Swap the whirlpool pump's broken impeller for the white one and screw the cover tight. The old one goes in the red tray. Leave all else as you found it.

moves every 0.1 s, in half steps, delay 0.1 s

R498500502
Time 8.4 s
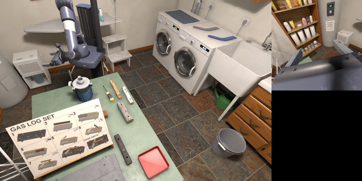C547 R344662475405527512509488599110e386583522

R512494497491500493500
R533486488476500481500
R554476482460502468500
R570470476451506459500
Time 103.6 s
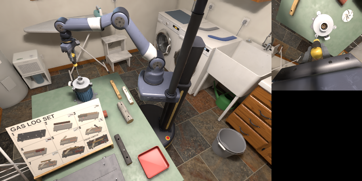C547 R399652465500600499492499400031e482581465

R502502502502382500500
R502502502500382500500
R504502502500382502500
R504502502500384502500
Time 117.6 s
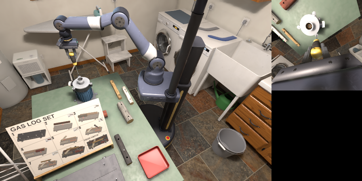C547 R399650465500600500400500499031e482580465

R502498502500618500500
R502498502500610500500
R504508502500570500500
R504516502500518500500
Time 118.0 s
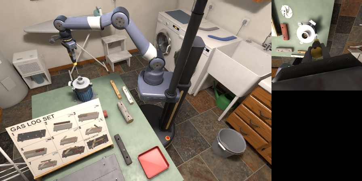C547 R399650465500600500432500573031e483580465

R502510502500454500500
R502504502500408500500
R502502502500386500500
R502502500500380500500
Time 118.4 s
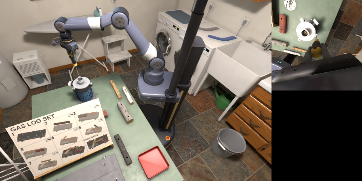C547 R399652465500600500408500539031e482581465

R502502500500380500500
R502502500500380500500
R502502500500382500500
R502502500502380500500
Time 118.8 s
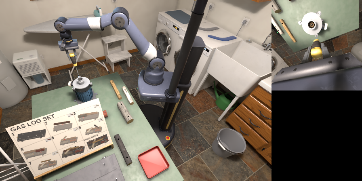C547 R399652465500600500411500454031e482581465

R502502500502378500500
R504502502500380500500
R504502502500380500500
R504502502500382502500
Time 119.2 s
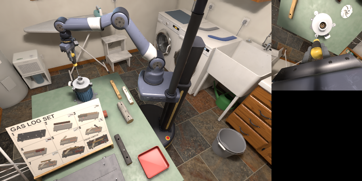C547 R399652465500600500480500402031e482581465

R504502502502380500500
R502502502502380500500
R502502502502378500500
R504502502500380502500
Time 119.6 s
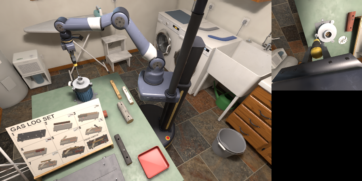C547 R399652465500600500564500423031e482581465

R504502504500382502500
R502502502502382502500
R502502502502378500500
R502502504502380502500
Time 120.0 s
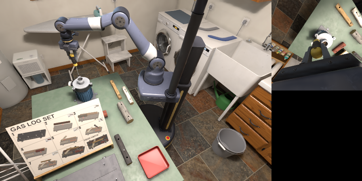C547 R399652465500600500600500501031e483580465

R502502504500380502500
R502502504500390500500
R500502502500428500500
hold
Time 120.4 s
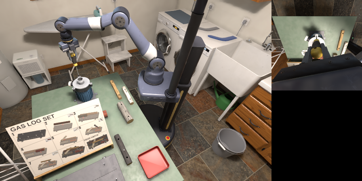C547 R399652465500600500568500574031e483580465

hold
hold
R502492502500494500500
R502484502500500500500
R502484500500544502500
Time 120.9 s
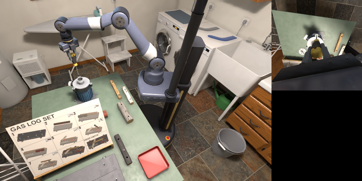C547 R399651465500600500563500578031e483580465

R502492500500592500500
R504496500500614500500
R502498500500618500500
R502496500500620500500
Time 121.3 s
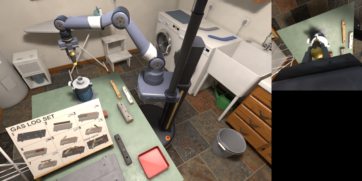C547 R399650465500600500594500533031e483580465

R502498500500620498500
R502498500500622498500
R502498500500618500500
R502498500500618500500
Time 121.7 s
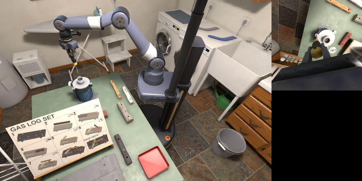C547 R399649465500600500584500446031e483580465

R502498502498618500500
R500498502498620500500
R500498502500618500500
R502498502500618500500
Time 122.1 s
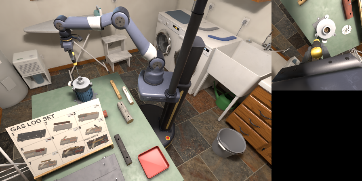C547 R399649465500600500511500401031e483580465

R502498502500618500500
R502496502500620500500
R502498502500620500500
R502498502498618500500
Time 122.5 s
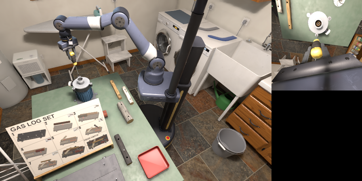C547 R399649465500600500429500429031e482580465

R502498504498620500500
R504498504500618500500
R504498502500618500500
R504498502500620500500
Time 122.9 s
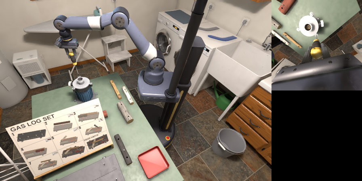C547 R399650465500600500401500510031e483580465

R502498502500610500500
R502508502500570500500
R502516502500520500500
R502512502500456500500
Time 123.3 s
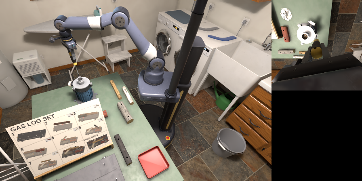C547 R399650465500600500434500575031e483580465

R502504502500406500500
R502502500500386502500
R502502500500380500500
R502502500500380500500
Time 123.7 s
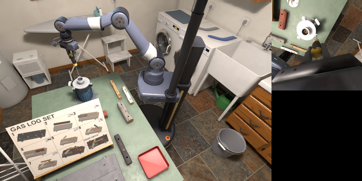C547 R399652465500600500404500529031e482581466

R502502500500380500500
R502502500500380500500
R502502500500380500500
R504502500500380502500
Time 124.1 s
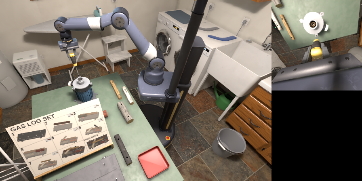C547 R399652465500600500417500444031e482581465

R504502500500380502500
R502502500502380500500
R502502502502380500500
R504502502500380502500
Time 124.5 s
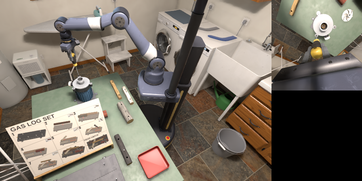C547 R399652465500600500492500400031e482581465

R504502502500380502500
R502502502502380500500
R502502502502380500500
R504502502500382502500
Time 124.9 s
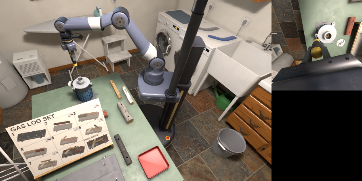C547 R399652465500600500572500431031e482581465

R504502504500380502500
R502502504500382502500
R502502502502380502500
R502502502502380502500
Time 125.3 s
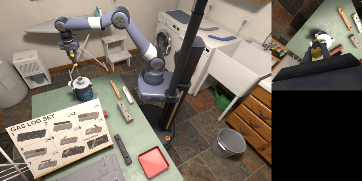C547 R399651465500600499599500512031e483580465

R502502502500388500500
R500502504500428500500
R502502502
hold
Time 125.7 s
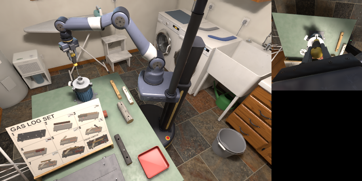C547 R399651465500600500565500576031e483580465

hold
R502492502500494500500
R502484502500500500500
R502484502500544500500
